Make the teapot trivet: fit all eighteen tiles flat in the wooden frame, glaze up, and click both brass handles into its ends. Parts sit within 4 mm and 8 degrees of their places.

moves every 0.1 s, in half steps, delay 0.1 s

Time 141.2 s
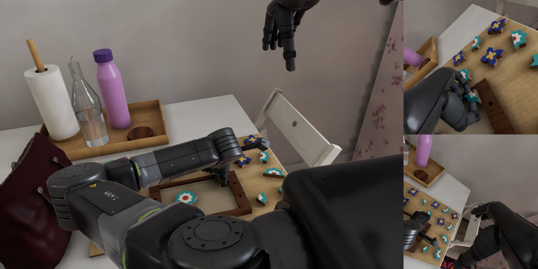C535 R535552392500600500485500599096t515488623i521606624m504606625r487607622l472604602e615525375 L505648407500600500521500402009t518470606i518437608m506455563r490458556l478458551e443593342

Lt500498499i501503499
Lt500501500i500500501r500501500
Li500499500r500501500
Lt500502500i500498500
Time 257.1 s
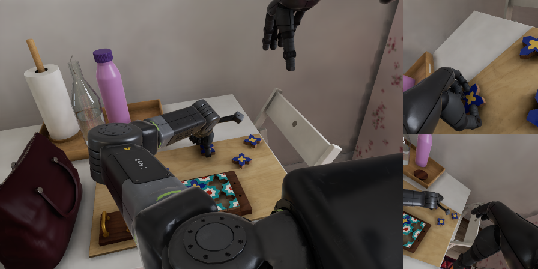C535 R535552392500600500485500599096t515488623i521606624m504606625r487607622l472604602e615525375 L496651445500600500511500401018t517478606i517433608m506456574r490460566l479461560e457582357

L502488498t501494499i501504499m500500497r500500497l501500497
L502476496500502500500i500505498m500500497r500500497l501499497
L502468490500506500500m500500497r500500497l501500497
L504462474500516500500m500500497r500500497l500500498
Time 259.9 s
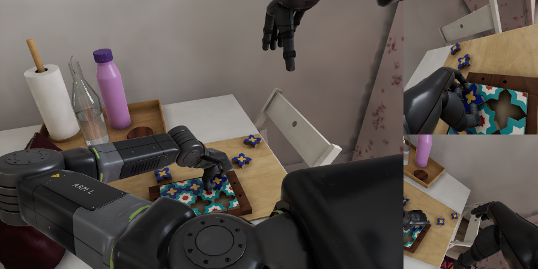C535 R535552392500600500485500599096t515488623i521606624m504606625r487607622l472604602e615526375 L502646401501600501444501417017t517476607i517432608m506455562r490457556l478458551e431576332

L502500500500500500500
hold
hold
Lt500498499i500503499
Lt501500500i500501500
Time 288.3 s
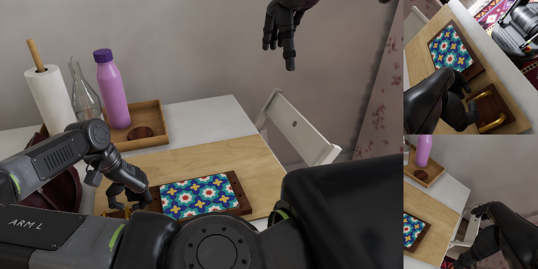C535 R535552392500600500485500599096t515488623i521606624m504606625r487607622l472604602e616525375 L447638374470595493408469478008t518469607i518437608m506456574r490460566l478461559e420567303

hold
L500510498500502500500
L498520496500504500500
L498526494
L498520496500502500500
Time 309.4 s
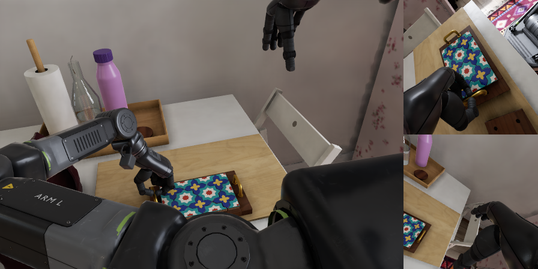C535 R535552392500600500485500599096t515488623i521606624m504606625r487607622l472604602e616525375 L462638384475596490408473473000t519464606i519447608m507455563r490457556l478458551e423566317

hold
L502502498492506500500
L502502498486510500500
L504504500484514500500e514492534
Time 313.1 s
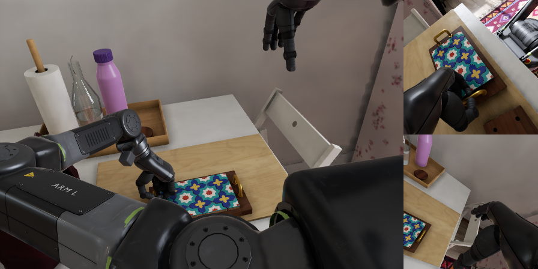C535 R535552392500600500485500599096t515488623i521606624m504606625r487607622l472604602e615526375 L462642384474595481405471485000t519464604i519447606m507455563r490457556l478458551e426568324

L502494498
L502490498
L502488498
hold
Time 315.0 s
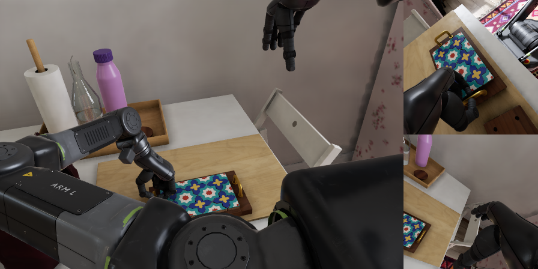C535 R535552392500600500485500599096t515488623i521606624m504606625r487607622l472604602e616526375 L462641384474595481405471485002t518466606i519443608m507455563r490457556l478458551e426567324

Lt499509501i499488499r500501506l500501504
Lt499505500m500500506r500501504l500501503
Lm500500506l501501505
Lr500500502l501501504
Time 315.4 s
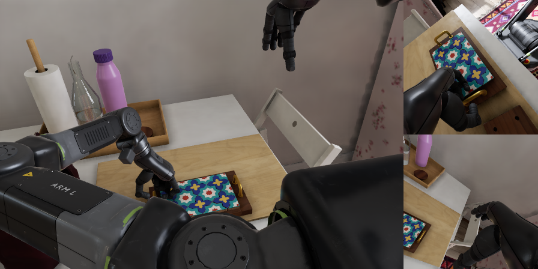C535 R535552392500600500485500599096t515488623i521606624m504606625r487607622l472604602e616526375 L462642384474595481405471485017t517475607i517431607m507456569r490459561l478460554e426567324

Lr500500502l501500504
Lr500500502l500500502
L502498500r500500502
L506490502r500500502
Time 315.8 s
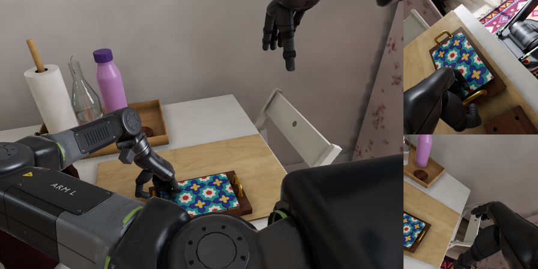C535 R535552392500600500485500599096t515488623i521606624m504606625r487607622l472604602e616526375 L462642384474595481405471485017t517476606i517430607m507456574r490460564l479461559e426567324

L508476502r500500502
L508458502e502478502
L504440500
L504426496
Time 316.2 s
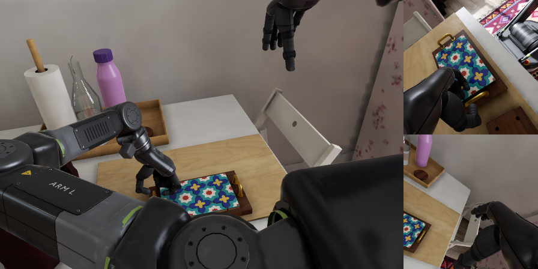C535 R535552392500600500485500599096t515488623i521606624m504606625r487607622l472604602e616525375 L463635385474595481405471485017t517476606i517430607m507456574r490460566l478461559e426564324

L508422486
L524420468
L540428448e490472468
L554448428
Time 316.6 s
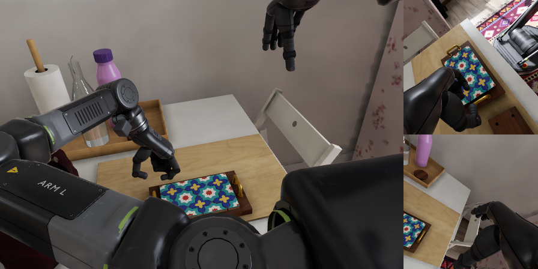C535 R535552392500600500485500599096t515488623i521606624m504606625r487607622l472604602e616525375 L464622382474595481405471485017t517476606i517430607m507456574r490460566l478461559e425561320

L562472418
L566490412
L564498414
L556502426
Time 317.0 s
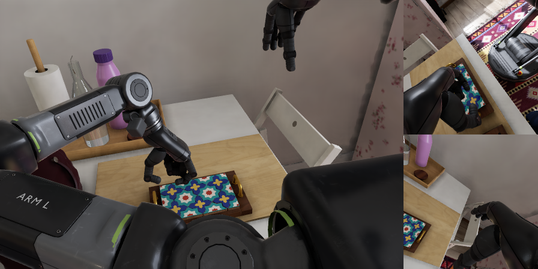C535 R535552392500600500485500599096t515488623i521606624m504606625r487607622l472604602e616525375 L478614364474595481406471485017t517476606i517430607m507456574r490460566l478461559e422559310

L544502442e494496484
L526502464
hold
hold
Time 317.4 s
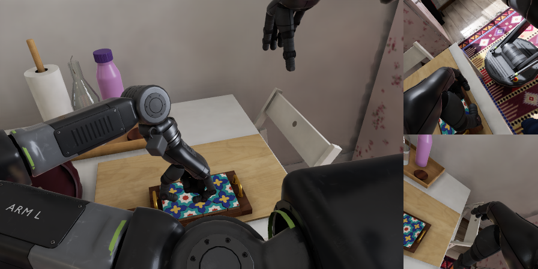C535 R535552392500600500485500599096t515488623i521606624m504606625r487607622l472604602e616525375 L485614355474595481406471485017t517476606i517430607m507456574r490460566l478461559e421559308

hold
hold
L504500498
hold
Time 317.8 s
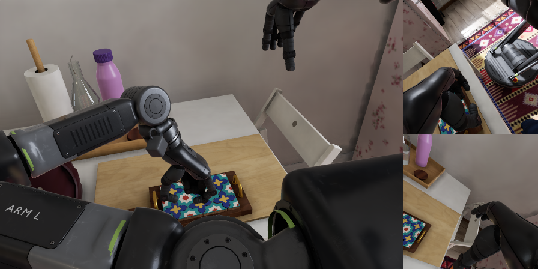C535 R535552392500600500485500599096t515488623i521606624m504606625r487607622l472604602e616525375 L485614355474595481405471485017t517476606i517430607m507456574r490460566l478461559e421559307

hold
hold
hold
hold
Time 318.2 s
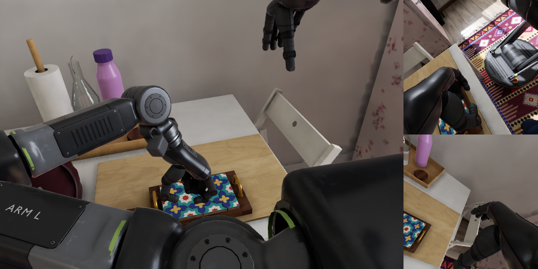C535 R535552392500600500485500599096t515488623i521606624m504606625r487607622l472604602e616525375 L485614355474595481405471485017t517476606i517430607m507456574r490460566l478461559e421559308

hold
hold
hold
hold
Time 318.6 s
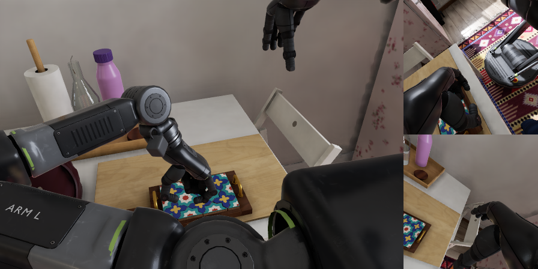C535 R535552392500600500485500599096t515488623i521606624m504606625r487607622l472604602e616525375 L485614355474595481405471485017t517476606i517430607m507456574r490460566l478461559e421559308

done
